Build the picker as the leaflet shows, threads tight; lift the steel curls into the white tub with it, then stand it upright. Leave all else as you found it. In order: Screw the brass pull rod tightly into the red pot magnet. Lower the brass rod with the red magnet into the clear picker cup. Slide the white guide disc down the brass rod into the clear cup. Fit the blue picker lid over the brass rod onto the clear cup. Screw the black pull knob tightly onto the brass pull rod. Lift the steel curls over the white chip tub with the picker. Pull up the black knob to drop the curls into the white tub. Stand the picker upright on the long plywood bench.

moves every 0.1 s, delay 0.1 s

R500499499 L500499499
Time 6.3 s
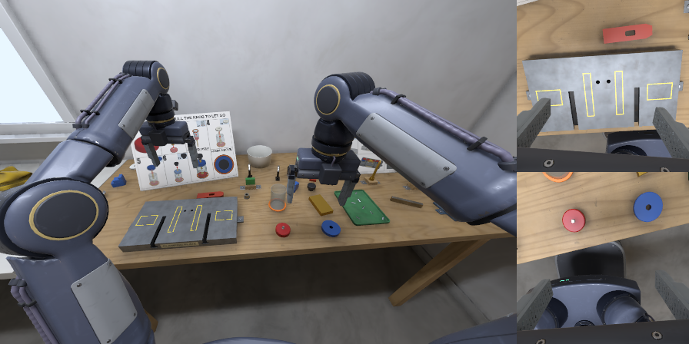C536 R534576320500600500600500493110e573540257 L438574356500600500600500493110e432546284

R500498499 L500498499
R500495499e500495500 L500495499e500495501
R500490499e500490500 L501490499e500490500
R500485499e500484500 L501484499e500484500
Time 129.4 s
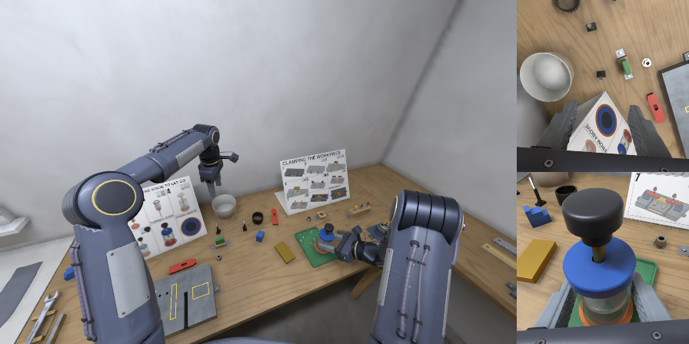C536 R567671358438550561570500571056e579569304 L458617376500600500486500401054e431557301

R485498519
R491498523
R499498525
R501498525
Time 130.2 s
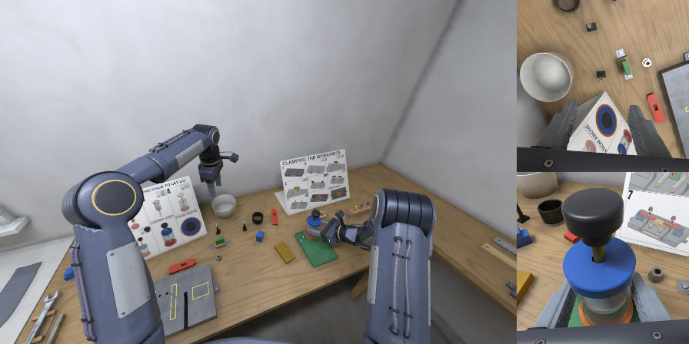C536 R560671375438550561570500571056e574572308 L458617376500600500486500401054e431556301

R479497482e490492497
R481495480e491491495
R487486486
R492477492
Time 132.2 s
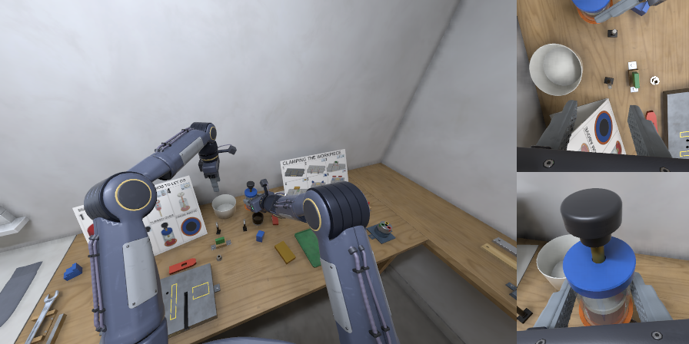C536 R485648399450550571582500558056e529565303 L457618388508600502524500403054e435564311

R449504524501504501500 L497503537504464493500
R452505523501504501500 L497503536505466494500
R457504520501504500500 L498503533505469495500
R464503517501503500500 L498502528505473496500
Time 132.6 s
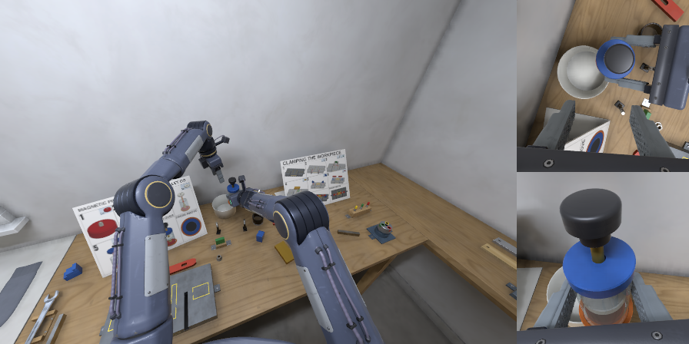C536 R464651408454550573585500553056e518578307 L455620403514598513568500426058e439573318

R473502513501502501500 L499501521504479497500
R481501510 L499500515503485498500
R492499505501501500500 L500500508502492499500
hold
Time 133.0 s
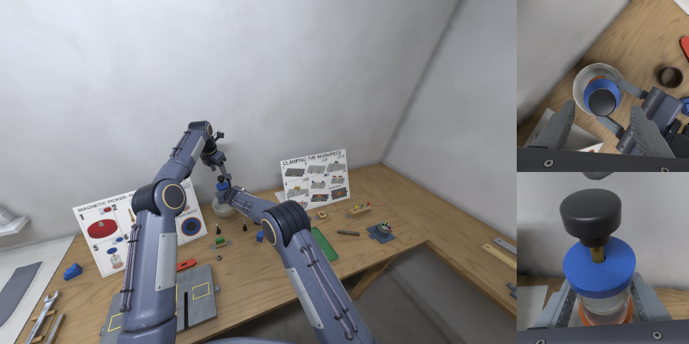C536 R453652414456550575586500550056e515586310 L454621412513597522585500448058e442577322

R501498499
R501498499
hold
hold
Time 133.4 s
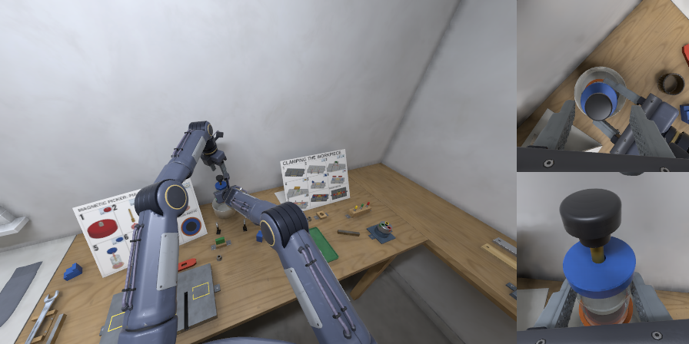C536 R452652414457550575587500550056e515586311 L454621413513597522586500448058e442577322

hold
R502497498 L501499497
R503497497 L502499496
hold
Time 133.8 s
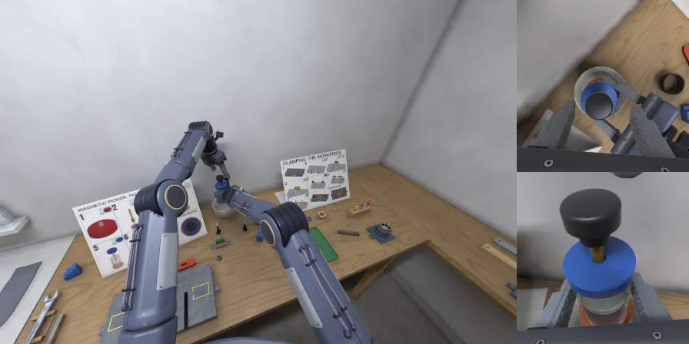C536 R453652414457550575587500550056e515586310 L454621412513597522586500448058e441577321

hold
hold
hold
hold
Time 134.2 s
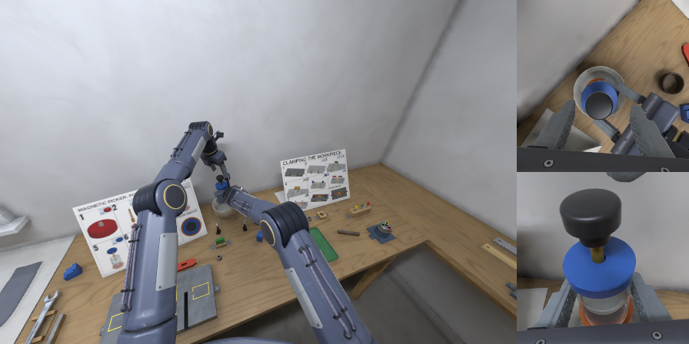C536 R453652414457550575587500550056e515586310 L454621412513597522586500448058e441577321

hold
hold
hold
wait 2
L501500498
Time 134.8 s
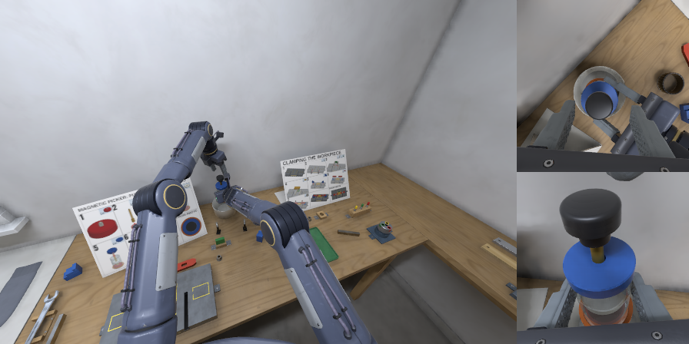C536 R453652414457550575587500550056e515586310 L454621412513597522586500448058e441577321

R501503498 L501507499
R501510498500500501500 L500515500
R500516497 L499523500
R500517498 L499528500
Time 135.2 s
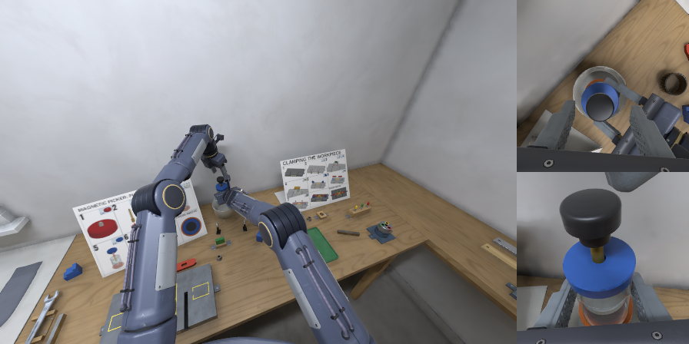C536 R453656414456550575587500550056e513588310 L454627413513597522586500448058e440577321

R500517497 L500530499
R501515498500500500500 L501530499
R502512498 L501526498
R502508499 L501522498
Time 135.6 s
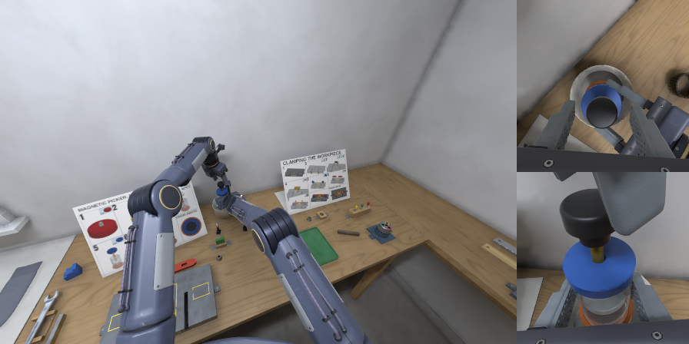C536 R453663414457550575587500550056e509592310 L454639413513597522586500448058e438578321

L501516498
R500499498 L501512498
L501506499
R501498498
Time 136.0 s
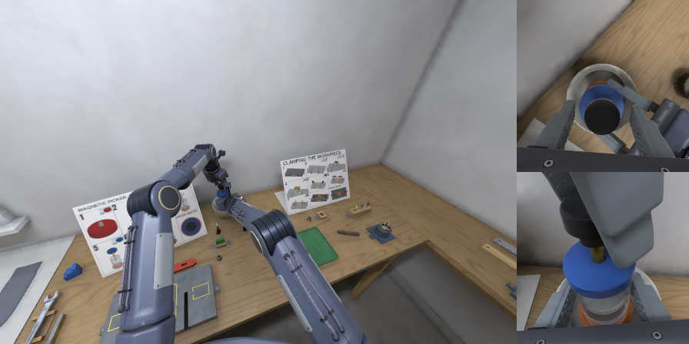C536 R453665413457550575587500550056e509593310 L454645413513597522586500448058e437579322

hold
L501499498500500500471
hold
hold
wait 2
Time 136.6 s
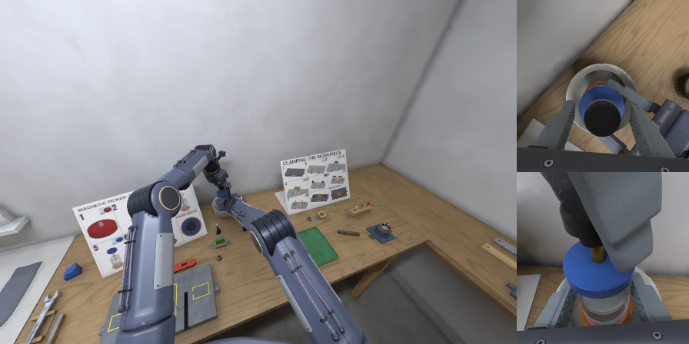C536 R453665414457550575587500550056e509593310 L454645413513597522586500448050e437579322

hold
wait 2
L501498498500500500493
L501495498500500500504
L501491498
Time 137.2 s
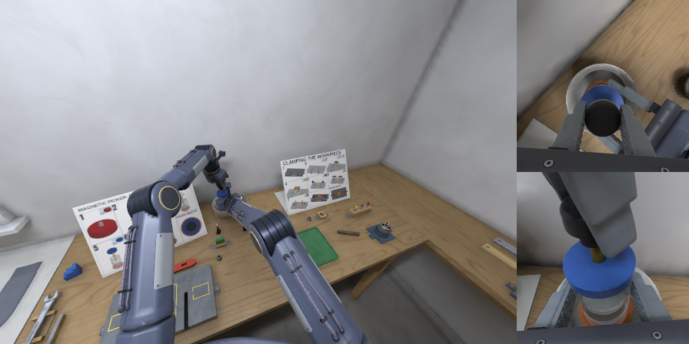C536 R453664414456550575587500550056e509593310 L454645413513597522586500448035e437579322

L501487498
L501484499
L501484499
L501487498
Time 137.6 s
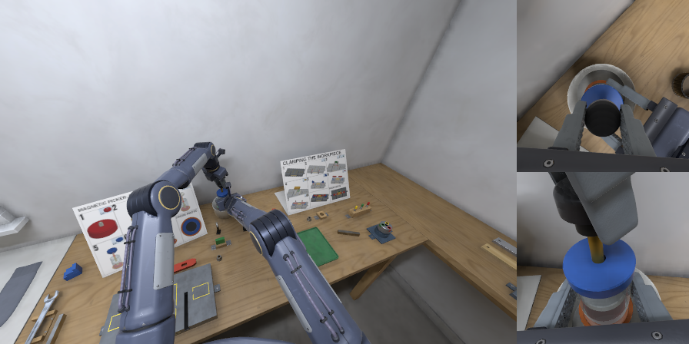C536 R453664414457550575587500550056e509593310 L454640413513597522586500448035e438578322

L501492498
R501498498
R501495498
R501491499
